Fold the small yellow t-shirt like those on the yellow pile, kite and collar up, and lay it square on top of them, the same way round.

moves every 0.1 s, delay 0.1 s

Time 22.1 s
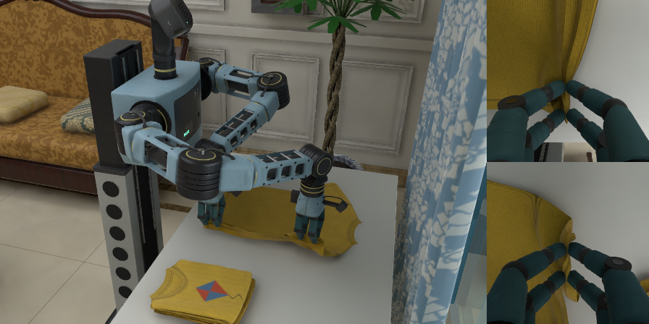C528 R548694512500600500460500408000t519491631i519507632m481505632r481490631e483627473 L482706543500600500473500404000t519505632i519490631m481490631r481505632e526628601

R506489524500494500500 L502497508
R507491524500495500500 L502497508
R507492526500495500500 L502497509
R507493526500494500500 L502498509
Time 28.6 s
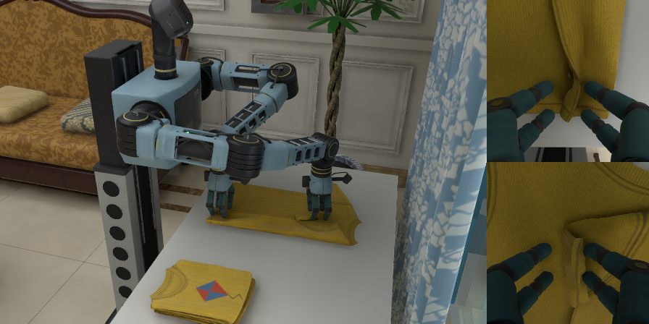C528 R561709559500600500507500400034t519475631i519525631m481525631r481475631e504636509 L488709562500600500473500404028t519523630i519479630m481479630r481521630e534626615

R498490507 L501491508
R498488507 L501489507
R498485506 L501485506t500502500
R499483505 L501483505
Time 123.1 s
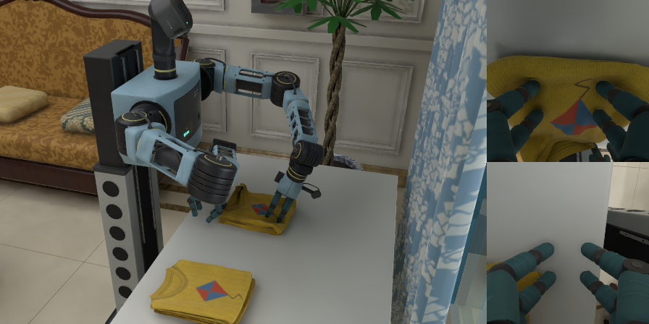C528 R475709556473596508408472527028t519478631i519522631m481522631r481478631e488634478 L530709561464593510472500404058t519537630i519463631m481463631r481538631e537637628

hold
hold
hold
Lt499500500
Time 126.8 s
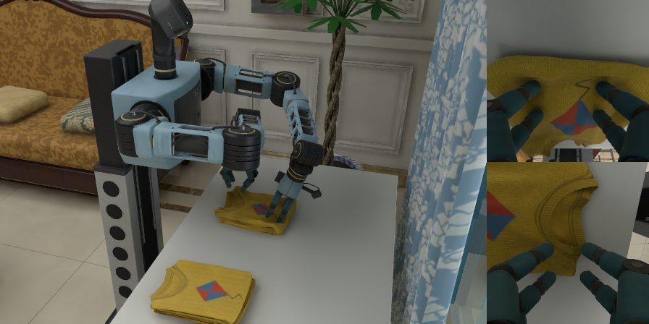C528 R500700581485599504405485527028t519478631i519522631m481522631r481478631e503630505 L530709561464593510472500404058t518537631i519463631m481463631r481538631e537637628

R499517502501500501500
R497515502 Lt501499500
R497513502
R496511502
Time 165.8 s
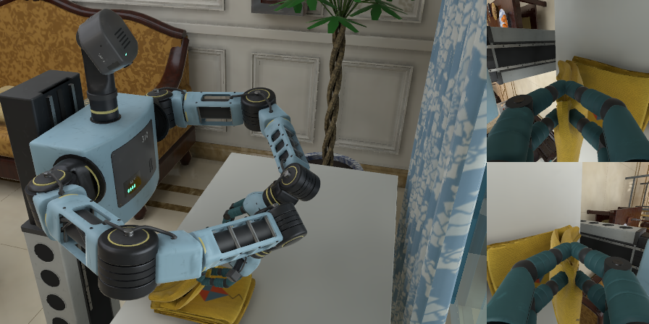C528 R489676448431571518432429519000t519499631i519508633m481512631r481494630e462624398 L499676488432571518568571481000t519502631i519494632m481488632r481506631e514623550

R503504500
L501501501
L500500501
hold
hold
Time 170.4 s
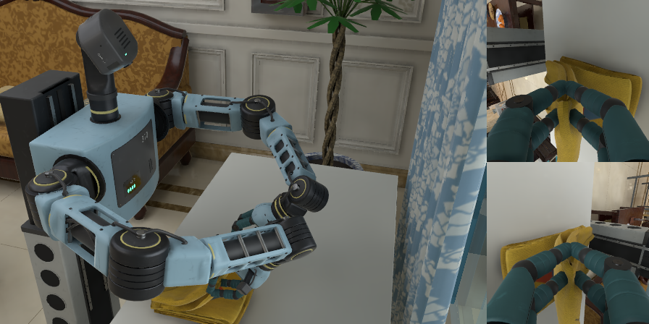C528 R493682447432571518432429519000t519499631i519508633m481512631r481494630e465628401 L504682487432571518568571481000t519502631i519494633m481488632r481506631e514627547

R507517499 L507517499
R507517499 L507517499
R506517499 L506518499
R505518499 L505519499
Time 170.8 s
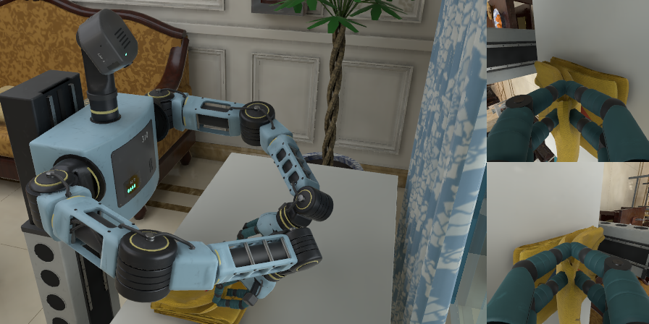C528 R496688446432571518432429519000t519499631i519508633m481512631r481494630e467630403 L507688486432571518568571481000t519502631i519494633m481488632r481506631e513631544

R505518499 L504519499
R504519499 L504518499
R503518500 L504517500
R502516500 L502516500
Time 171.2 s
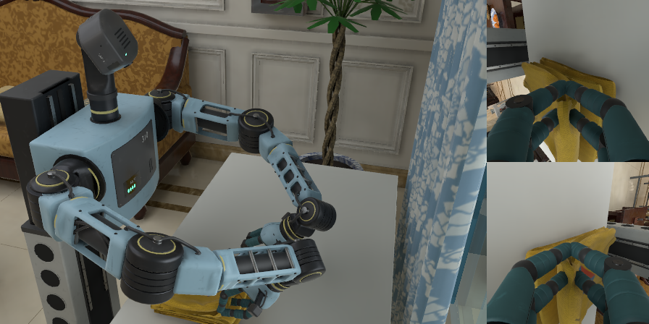C528 R498695446432571518432429519000t519499631i519508633m481512631r481494630e469634405 L509695486432571518568571481000t519502631i519494633m481488632r481506631e512635541

R501514500 L501514501
R500510501 L500511501
R500507501 L500508501
R500504501r500539468
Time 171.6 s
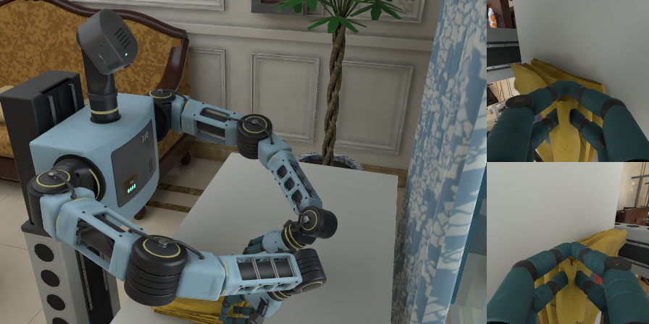C528 R499700446432571518432429519000t519499631i519508633m481512631r481494630e470636407 L510700485432571518568571481000t519502631i519494633m481488632r481506631e511638539

hold
hold
L499500501
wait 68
Rt500526481i500460466m500461471r500536471 L499499501t500475482i500540466m500542469r500462469
R499499500t500507493i500479485m500478487r500517488 L499498501t500493493i500521485m500523486r500481487
R499498500t500482500i500509497m500506498r500488500 Lt500518500i500490497m500494497r500511498
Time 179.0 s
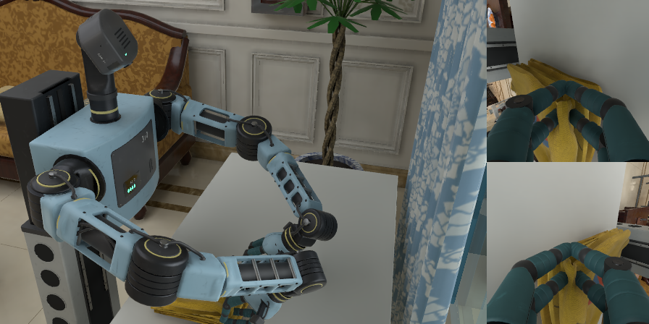C528 R499701446432571518432429519000t519499631i519508632m481512631r481494630e470637407 L510701485432571518568571481000t519502631i519494632m481488632r481506631e511638539

R499497501t500471500i500523499m500518500r500475501 L499497501t500525501i500475499m500481499r500525500
R498496501t500474501i500524501m500521500r500473501 L499497501t500524502m500478500r500527500
R499496501m500519501r500477501 L499496501t500516500m500480500r500523500
R499496501i500509500m500508500r500489500 L499496501t500507500m500492500r500511500
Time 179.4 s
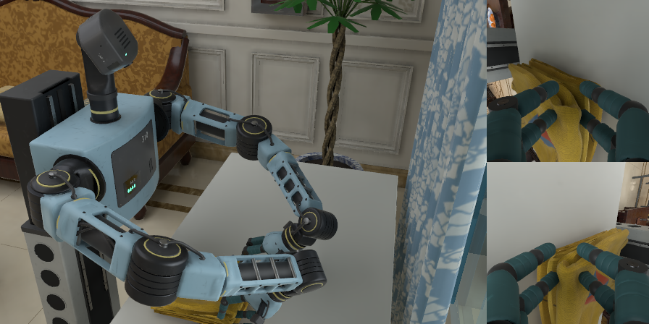C528 R499700445432571518432429519031t519475631i519522631m481524631r481477631e470636407 L510700485432571518568571481030t519524631i519478631m481476631r481523631e511638539

R500496501t500498500m500502500r500498500 L499496501t500503500m500499500r500502500
R500496501m500499500r500502500 L500497501r500498500
R501497500 L501497500
R502497500 L502497500r500498500
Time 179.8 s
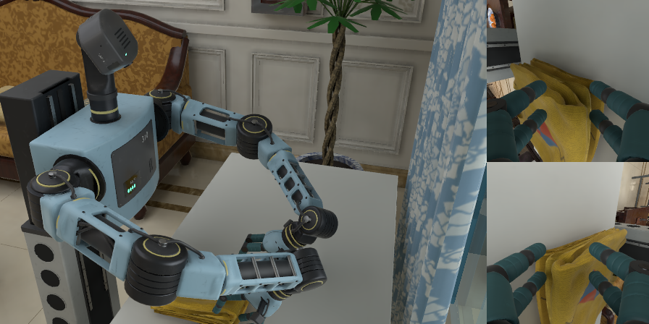C528 R499699445432571518432429519046t519469631i519531631m481532631r481467631e470636407 L510699485432571518568571481045t519531631i519469631m481468631r481533631e511637539

R504497499 L503497500
R505496499 L505497500
R506496498 L506497499
R508497498 L508497498
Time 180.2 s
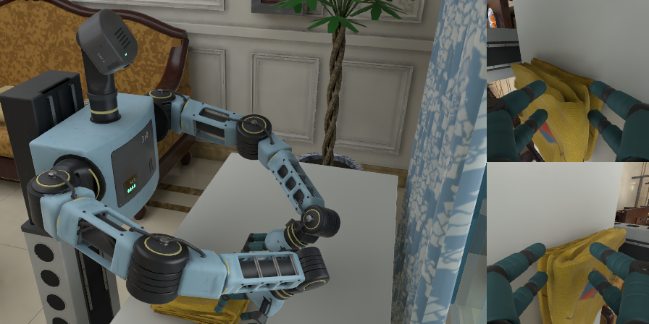C528 R501698445432571518432429519046t519469631i519531631m481532631r481468631e471636408 L512698485432571518568571481046t519531631i519469631m481469631r481531631e510637537

R509497498 L509497498
R510498498 L510498498
R511498497 L511498498
R511498497 L511498497
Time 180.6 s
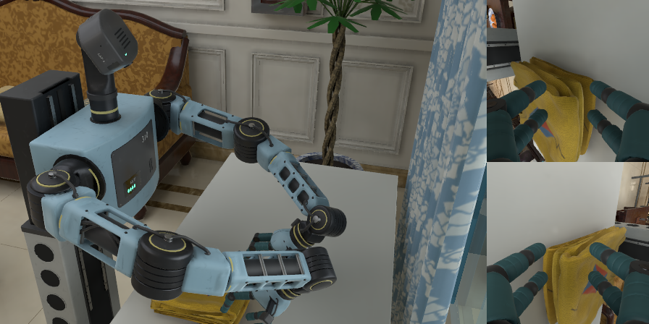C528 R505698444432571518432429519046t519469631i519531631m481532631r481468631e473636411 L515698484432571518568571481046t519531631i519469631m481469631r481531631e508638532

R511497497 L510498498500500500500
R511497498 L507500500501500501500
R510496498 L506498500500500500500e476511467
R509496498 L504495500e480507474
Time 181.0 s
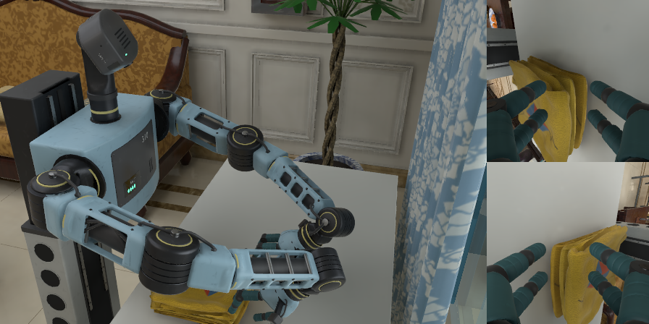C528 R509697443432571518432429519046t519469631i519531631m481532631r481468631e475636415 L520697483431570518568571482046t519531631i519469631m481469631r481531631e502641523

R507495498 L501494500499500498500
R504496499 L499496501
hold
hold
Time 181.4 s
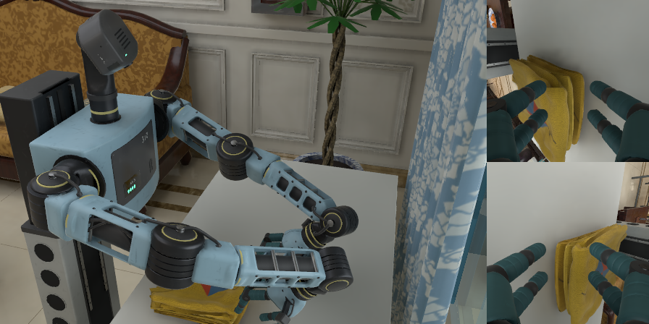C528 R511696442432571518432429519046t519469631i519531631m481532631r481468631e476636418 L521696482432571518568571481046t519531631i519469631m481469631r481531631e500642520

R499499501
hold
hold
R498496501500500498500 L498496503500500498500e515489517
R497492501499500496500 L496492503499500496500
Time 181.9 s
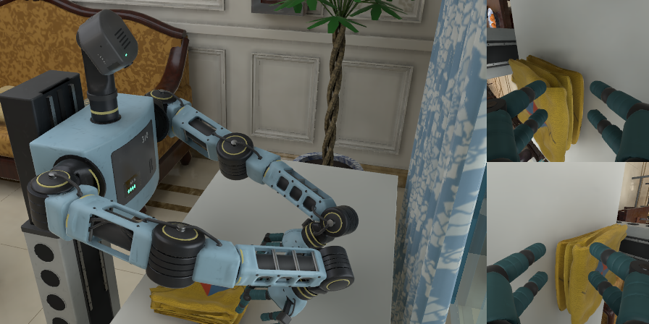C528 R512695442432571518431430519046t519469631i519531631m481532631r481468631e476636417 L521696482432571518569570481046t519531631i519469631m481469631r481531631e501641521

R495486502498500494500 L493485504498500494500
R493481503497500491500 L491479505497500491500
R490476503497500489500 L489475505496500489500
R487474504497500488500 L487472505496500488500
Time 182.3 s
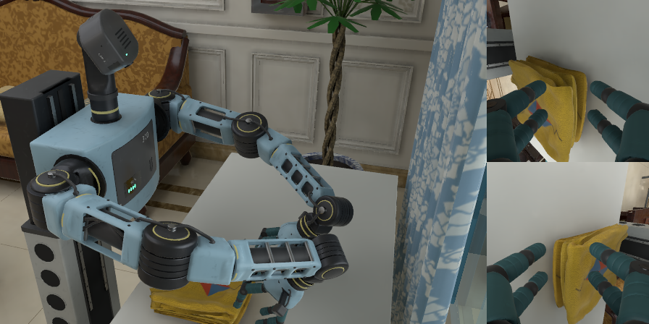C528 R510690442439578516425437521046t519469631i519531631m481532631r481468631e472630410 L519691483440578517575563480046t519531631i519469631m481469631r481531631e510630536

R485473504497500487500 L485472505496500487500
R484473505497500487500 L484472505496500487500
R482474506497500487500 L482473506496500487500
R480475507497500487500 L481474506496500487500
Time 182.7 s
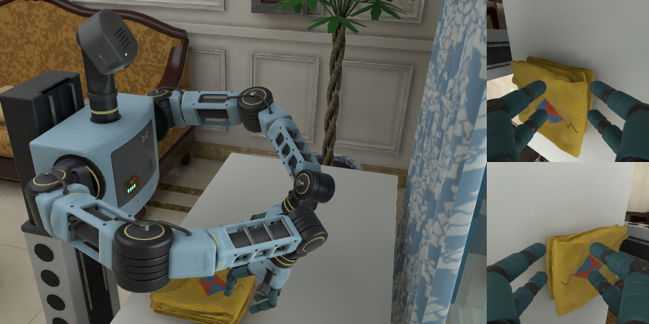C528 R506682443451586513417449523046t519469631i519531631m481532631r481468631e466625403 L515683484451586514583551477046t519531631i519469631m481469631r481531631e513620544

R479476507497501487500 L479475507496500487500
R477476507496500488500 L478475507496500488500e495469521
R475477507496500488500 L476476508496500488500
R474478508496500488500 L475476508496500488500
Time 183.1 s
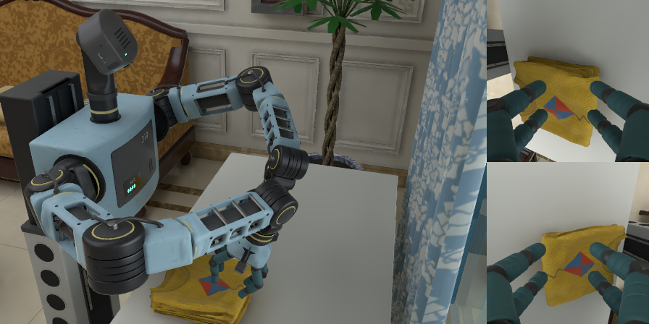C528 R499675445465593509410464525046t519469631i519531631m481532631r481468631e458619395 L509675486465593509590536475046t519531631i519469631m481469631r481531631e512610553

R474479508497500488500 L475479508496500488500
R475481508497500489500 L476481508497501489500
R479485506498500491500 L480485507498501491500
R484490505498500494500 L485489505499500494500
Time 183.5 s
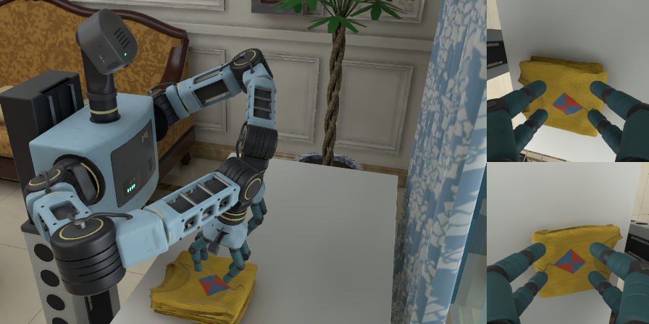C528 R490667448481598505405480526046t519469631i519531631m481532631r481468631e448615390 L500667488481598505594520474046t519531631i519469631m481469631r481531631e508598561

R490494503 L491494503499500497500
hold
hold
L499499501500500500500
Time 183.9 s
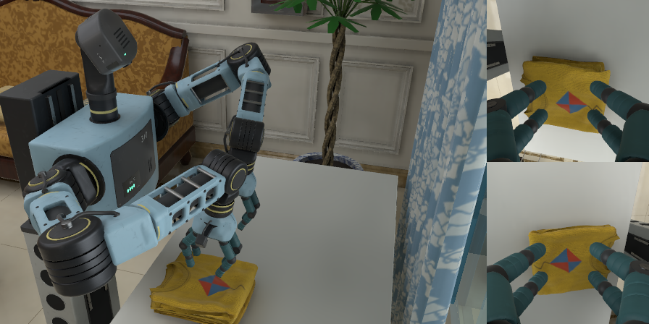C528 R488666448483599504405483526046t519469631i519531631m481532631r481468631e447614389 L498666489483598504595517474046t519531631i519469631m481469631r481531631e507597562

hold
hold
R499499500t500488500i500512500m500512500r500488500 L500499502t500512500i500488500m500488500r500512500
R499498499t500476500i500524500m500523500r500477500 L501498504t500524500i500476500m500476500r500524500
R500496498t500469501i500532501m500531501r500469501 L503496506t500530500i500468500m500469501r500531501
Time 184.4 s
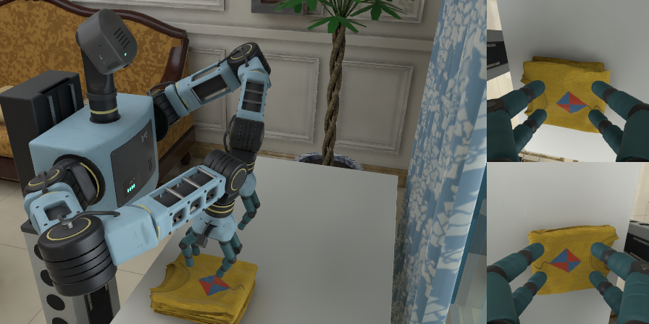C528 R488666448483598504405482526055t519464631i519535631m481536631r481464631e447614389 L498666489483599504595517474055t519536632i519465631m481464631r481535631e507596562

R500494496i500527500m500526500r500474500 L503495508i500473500m500474500r500527500
R500493495t500486499 L504493511t500514499i500483499
R499492493 L505492512
R499492493 L507491513
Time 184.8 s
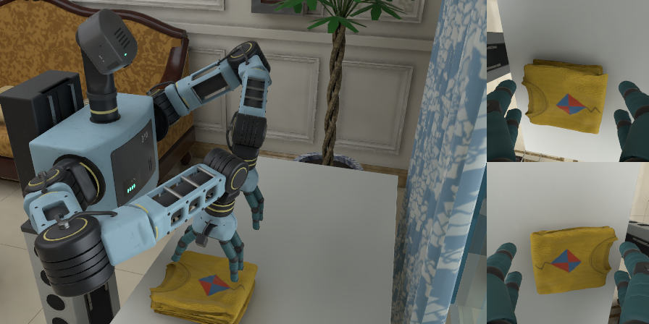C528 R488664446483598504405482526112t519435631i519566632m481565631r481435631e445614388 L500664492483599504595517474112t519565631i519435631m481435631r481566631e507596565

R500492493 L507492513t500501500
R500492493 L507492513
R500491492 L506492514
R500491492 L506491514
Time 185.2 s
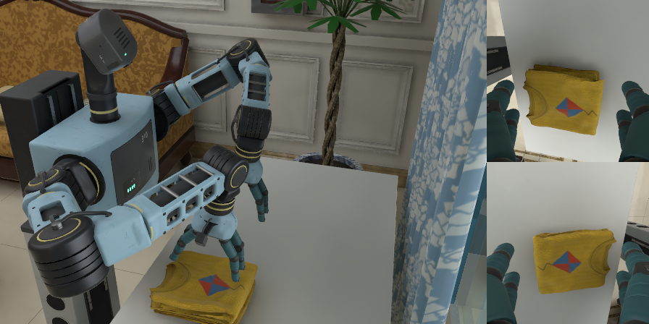C528 R489661444483598504405482526112t519434631i519566631m481566631r481434631e444613387 L503661496483598504595517474112t519566631i519434631m481434631r481566631e507596570

R500491493 L506491513
R500492493500500500500 L507491513
R500492493 L507492513
R500491493 L507492513
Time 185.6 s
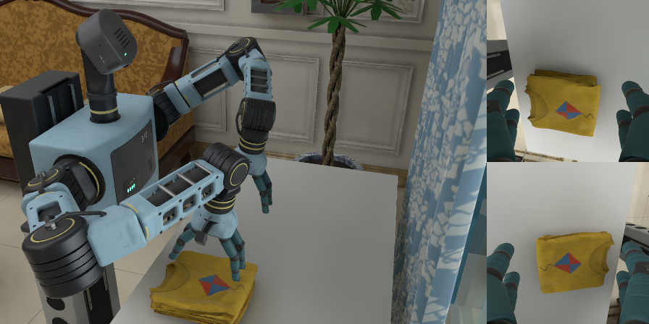C528 R489659441483598505405482526112t519434631i519566631m481566631r481434631e443613387 L505658500483598504595517474112t519566631i519434631m481434631r481567631e506596573

R500491492 L507492513
R499491492 L506491513
R499492492 L506492513
R499493494 L506492512
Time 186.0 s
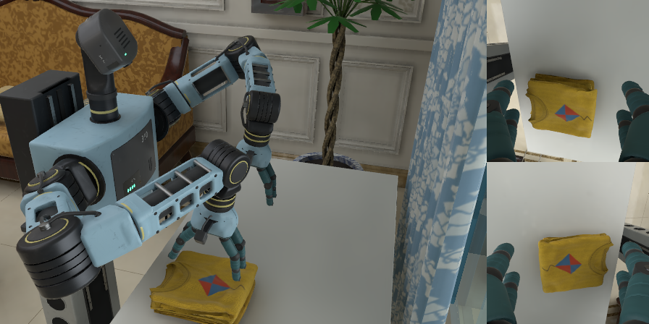C528 R489656438483598505405482526112t519434631i519566631m481566631r481434631e441613386 L507656504483598504595517474112t519566631i519434631m481434631r481567631e505596577

R500494495 L505494511
R500495496 L504495508
R500496497 L502496506
R499497498 L501497504
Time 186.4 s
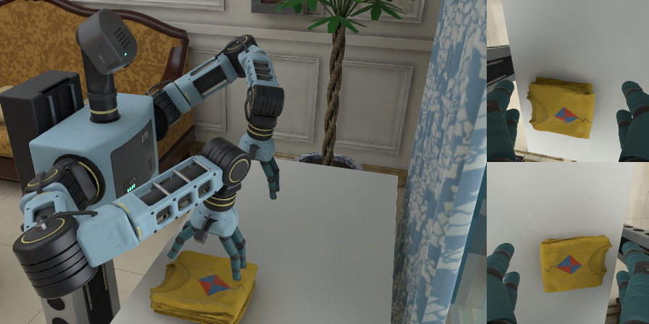C528 R489654436483598505405482526112t519434631i519566631m481566631r481434631e440613386 L509654508483598504595517474112t519566631i519434631m481434631r481567631e504596580

hold
hold
hold
hold
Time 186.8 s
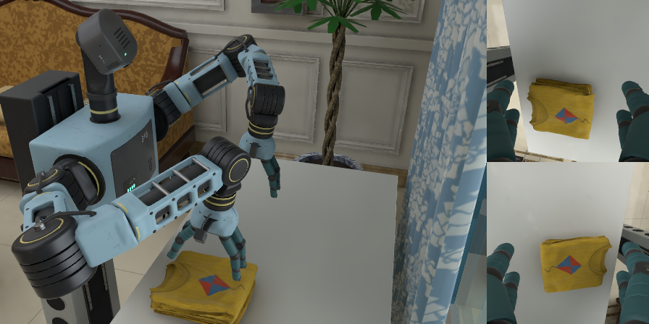C528 R489653436483598505405482526112t519434631i519566631m481566631r481434631e440612386 L509653508483598504595517474112t519566631i519434631m481434631r481567631e504596581

hold
hold
hold
hold
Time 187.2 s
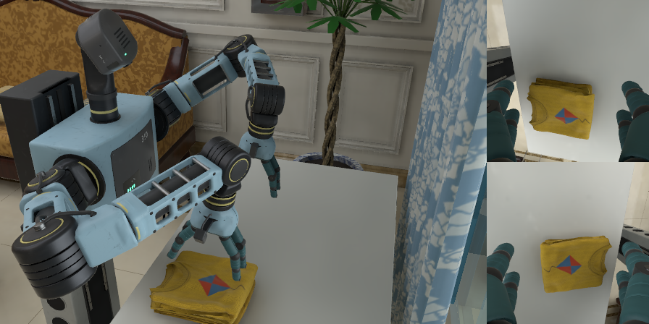C528 R489653436483598505405482526112t519434631i519566631m481566631r481434631e440612386 L509653508483598504595517474112t519566631i519434631m481434631r481567631e504596581

hold
hold
hold
hold
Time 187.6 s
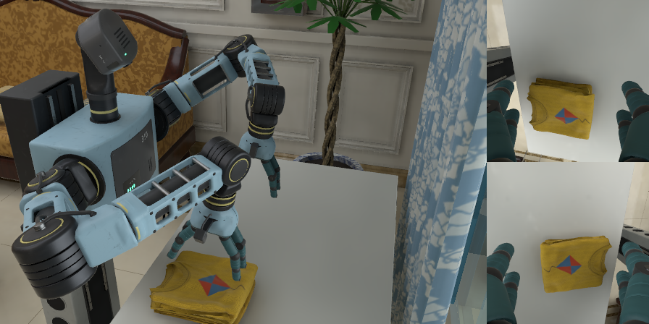C528 R489653436483598505405482526112t519434631i519566631m481566631r481434631e440612386 L509653508483598504595517474112t519566631i519434631m481434631r481567631e504596581

done
